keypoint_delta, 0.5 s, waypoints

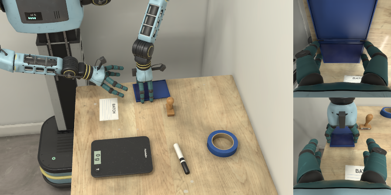R -128 1096 1243, 87 47 15, 17 0 -99, 112, tips 19 -66 131, 19 66 131, -19 66 131, -19 -66 131. L -31 1164 1259, 0 100 0, 16 0 -99, 104, tips 19 60 131, 19 -61 131, -19 -61 131, -19 60 132. Camera 1179, -1 69 72, 100 2 0

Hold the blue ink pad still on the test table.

R500500500t500500500i500500500m500500500r500500500 L500500500500499493498499508t500506500i500495500m500495500r500506500
